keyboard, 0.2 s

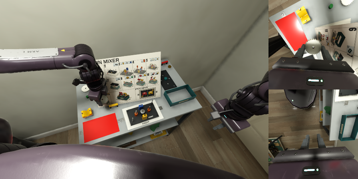R 345 498 161, 0 100 0, -31 0 95, 26. L -175 552 313, -1 100 0, 15 0 99, 56. Base. Head 9 56. Camera 689, 0 83 56, 100 0 0

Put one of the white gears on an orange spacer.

L> d45 f5 s10 q6 x10
